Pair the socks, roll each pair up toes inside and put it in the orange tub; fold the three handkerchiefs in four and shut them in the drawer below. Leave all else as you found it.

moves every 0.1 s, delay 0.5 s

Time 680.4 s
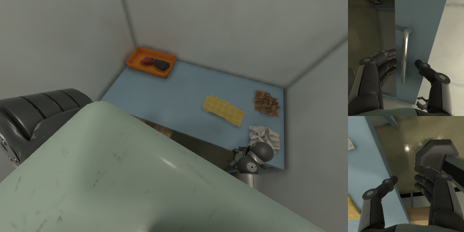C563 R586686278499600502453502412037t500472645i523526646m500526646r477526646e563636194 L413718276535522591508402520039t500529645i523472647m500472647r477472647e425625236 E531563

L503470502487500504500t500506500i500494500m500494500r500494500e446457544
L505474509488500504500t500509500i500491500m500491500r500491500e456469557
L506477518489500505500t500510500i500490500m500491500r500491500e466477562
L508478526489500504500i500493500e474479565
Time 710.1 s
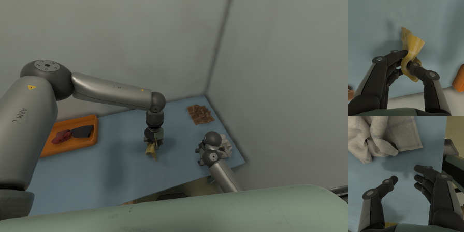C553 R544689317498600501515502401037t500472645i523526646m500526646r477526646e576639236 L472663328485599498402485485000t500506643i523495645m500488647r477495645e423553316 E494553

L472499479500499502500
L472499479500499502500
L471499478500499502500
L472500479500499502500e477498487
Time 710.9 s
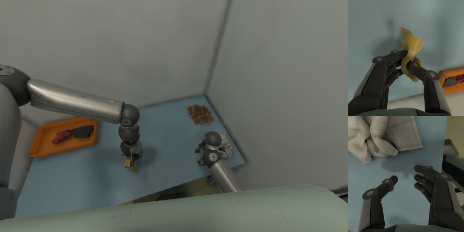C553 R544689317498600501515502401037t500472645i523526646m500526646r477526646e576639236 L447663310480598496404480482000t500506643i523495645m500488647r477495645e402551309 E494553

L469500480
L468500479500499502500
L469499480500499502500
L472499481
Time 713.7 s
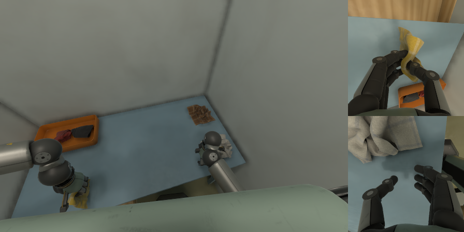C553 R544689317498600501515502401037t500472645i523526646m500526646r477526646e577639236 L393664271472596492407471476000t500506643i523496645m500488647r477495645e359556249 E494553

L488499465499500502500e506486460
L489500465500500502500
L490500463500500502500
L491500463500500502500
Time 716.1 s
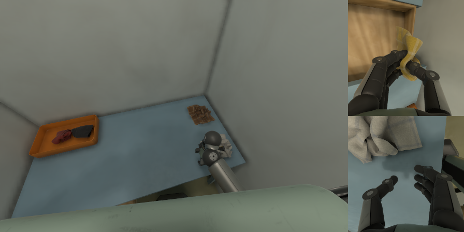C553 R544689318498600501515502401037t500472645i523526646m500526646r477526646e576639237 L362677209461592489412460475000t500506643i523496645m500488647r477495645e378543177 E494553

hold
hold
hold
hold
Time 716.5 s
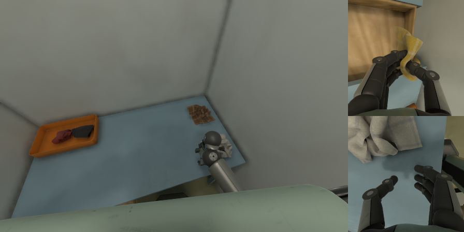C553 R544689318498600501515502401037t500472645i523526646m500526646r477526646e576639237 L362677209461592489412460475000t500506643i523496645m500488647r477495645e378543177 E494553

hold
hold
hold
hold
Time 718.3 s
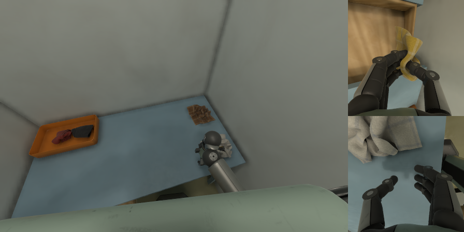C553 R544689318498600501515502401037t500472645i523526646m500526646r477526646e576639237 L361680209460591488413458475000t500506643i523496645m500488647r477495645e375545180 E494553

L489511496499500501500e491509524
L490511497499500501500e492509523
L492511497500500502500e493512522
L496512498500500502500e493515524
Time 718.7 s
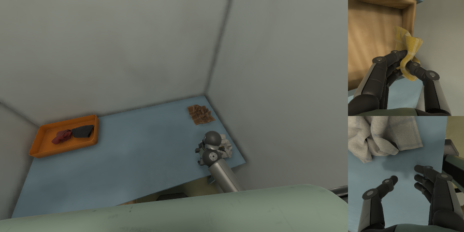C553 R544689318498600501515502401037t500472645i523526646m500526646r477526646e577639237 L358686208457589488414455475000t500506643i523496645m500488647r477495645e365546197 E494553

L499514500499500502500e494519528
L503514500499500503500
L506514501499500504500
L509513501499500504500
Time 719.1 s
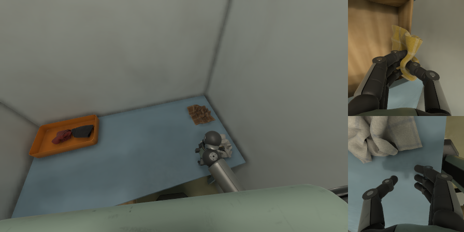C553 R544689318498600501515502401037t500472645i523526646m500526646r477526646e576639237 L353691207456589487415454476000t500506643i523496645m500488647r477495645e360551209 E494553

L511512502499500504500e502524519
L512511502499500503500e503522511
L514511501499500503500e503520511
L513511503499500503500e504521511
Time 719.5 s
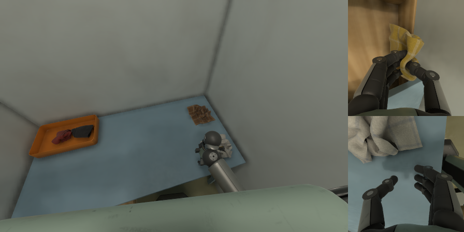C553 R544689318498600501515502401037t500472645i523526646m500526646r477526646e577639237 L352698206452587486417450477000t500506643i523496645m500488647r477495645e358559220 E494553

L512511503499500503500e505521508
L512511503499500503500e505519506
L512511502499500503500
L513511503499500503500
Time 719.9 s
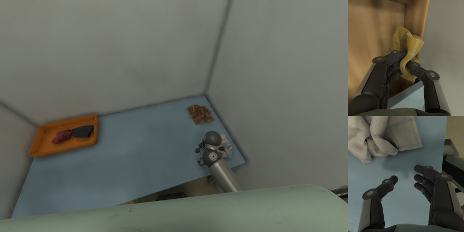C553 R544689318498600501515502401037t500472645i523526646m500526646r477526646e577639237 L356703207448584485419446477000t500506643i523496645m500488647r477496645e358569228 E494553

L513511503
L512510502500500502500
L512510502500500503500
L513510502499500503500
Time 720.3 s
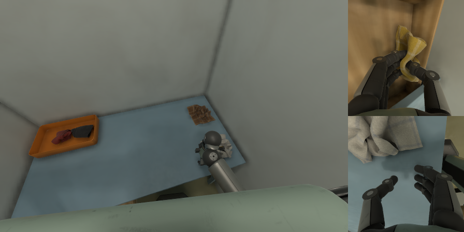C553 R544689318498600501515502401037t500472645i523526646m500526646r477526646e577639237 L361708209444581484422442478000t500506643i523496645m500488647r477496645e360578232 E494553

L513509503
L514509503499499502500
L514509503
L513506503500500501500
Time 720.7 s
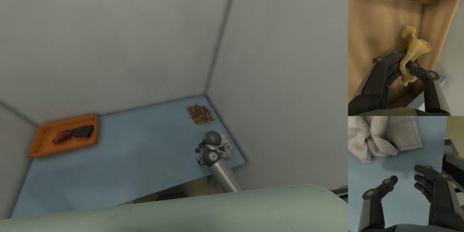C553 R544689318498600501515502401037t500472645i523526646m500526646r477526646e577639237 L366713210441579483424439479000t500506643i523496645m500488647r477496645e363587235 E494553

L511504502
L510503501
L506502501
hold
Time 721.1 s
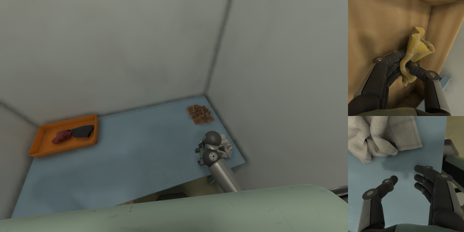C553 R544689318498600501515502401037t500472645i523526646m500526646r477526646e577639237 L372718212439577482426436479000t500506643i523496645m500488647r477496645e368595236 E494553

L502500500
hold
L501499500
hold
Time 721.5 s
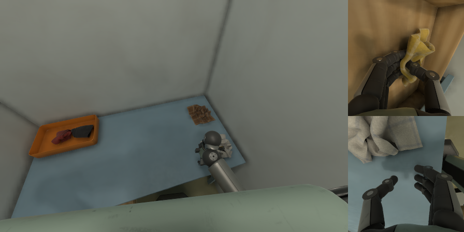C553 R544689318498600501515502401037t500472645i523526646m500526646r477526646e576639237 L376720213438577482426436479000t500506643i523496645m500488647r477496645e370600236 E494553

hold
L500502499t500496498i500499500m500507497r500500501
L499505499t500502500i500496501m500504498r500497501
L499503499502500495500t500508502i500491502m500499499r500492502
L500499498503500489500t500506502i500495502m500502500r500494502
L500498498504500486500t500510502i500494501m500497500r500493501
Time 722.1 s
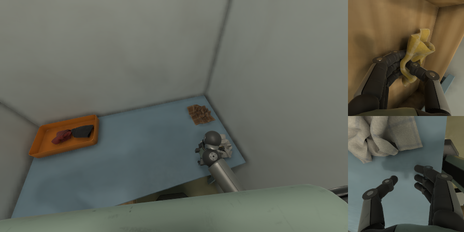C553 R544689318498600501515502401037t500472645i523526646m500526646r477526646e576639237 L377720213438577482426436479000t500506643i523496645m500488647r477496645e371601236 E494553

L501498499504500485500t500504501i500498500m500499500r500498500e486473495
L501498499505500485500t500506500i500495500m500496500r500495500
L501499499505500484500t500501500i500498500m500499500r500499500e489476483
L503499500505500485500t500504500i500495500m500496500r500496500
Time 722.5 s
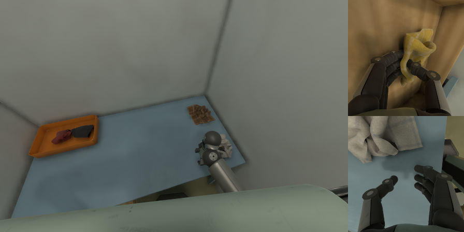C553 R544689318498600501515502401037t500472645i523526646m500526646r477526646e576639237 L376722213442580483423440478003t500509644i523491646m500489646r477491646e370600237 E494553

L503499501504500486500t500501500i500498500m500498500r500499500e493482485
L504499501504500487500t500504500i500495500m500495500r500495500
L504499501504500489500t500501500i500499500m500499500r500498500
L505500501503500490500t500504500i500496500m500496500r500495500
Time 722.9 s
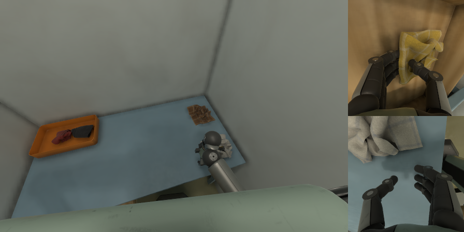C553 R544689318498600501515502401037t500472645i523526646m500526646r477526646e576639237 L377722213462592489412460475011t500516645i523487646m500486647r477486647e364589236 E494553

L506500500502500491500t500502500i500499500m500499500r500499500
L509500501502500493500t500505500i500496500m500496500r500496500
L511500502502500495500t500507500i500493500m500493500r500494500
L508499501t500507500m500493500r500493500
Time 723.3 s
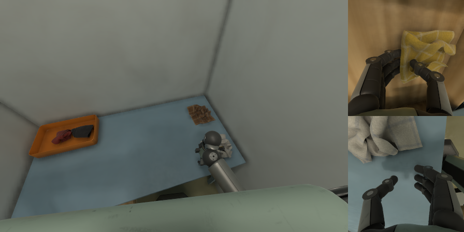C553 R544689318498600501515502401037t500472645i523526646m500526646r477526646e576639237 L378722214479598494406478473016t500518645i523484646m500484647r477484647e361581230 E494553

L503499500
hold
hold
hold
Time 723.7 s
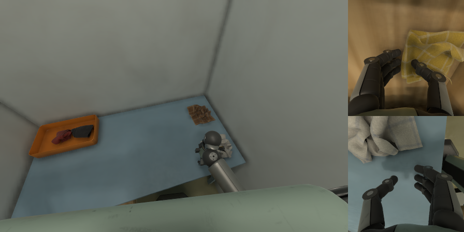C553 R544689318498600501515502401037t500472645i523526646m500526646r477526646e577639237 L382722215493600498404493473023t500521645i523480646m500480647r477480647e361579229 E494553

hold
hold
hold
hold
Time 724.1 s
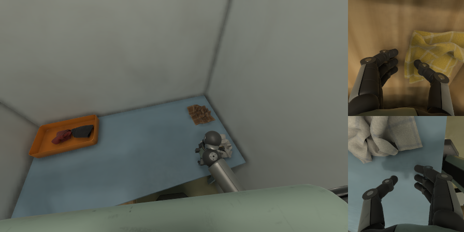C553 R544689318498600501515502401037t500472645i523526646m500526646r477526646e576639237 L383722215494600499404494473035t500527645i523474646m500474647r477474647e361579229 E494553

L500496499500500499500
L500492500
L499488500501500498500
L497487500501500497500
L496489500501500497500
L495492501501500497500
L492494501
L489496501500500499500
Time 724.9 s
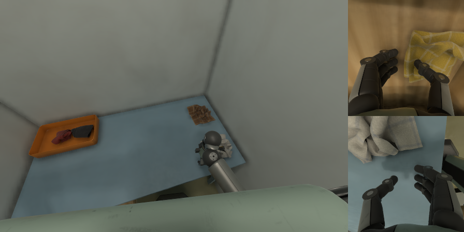C553 R544689318498600501515502401037t500472645i523526646m500526646r477526646e577639237 L383721215495600498404495473036t500527645i523474646m500474647r477474647e360577228 E494553

L487498501500500499500
L485498501501500499500
L483498501501500499500
L483498500
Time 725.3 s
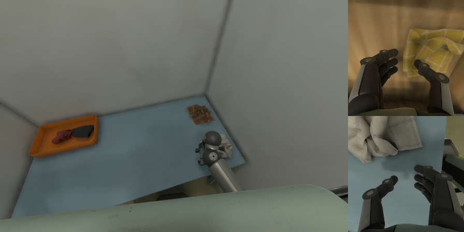C553 R544689318498600501515502401037t500472645i523526646m500526646r477526646e577639237 L381717215499600500404499472036t500527645i523474646m500474647r477474647e359572226 E494553

L484499500500500499500
L485499500
L485501500500500499500
L487503499
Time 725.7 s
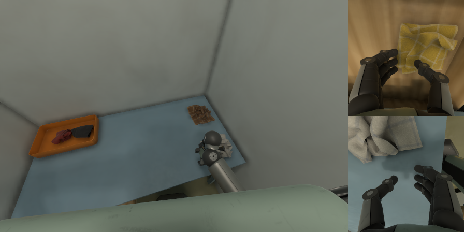C553 R544689318498600501515502401037t500472645i523526646m500526646r477526646e577639237 L375715216502600500404502472036t500527645i523474646m500474647r477474647e359569225 E494553

L489504499501500499500
L491504499
L494504498
L496503499
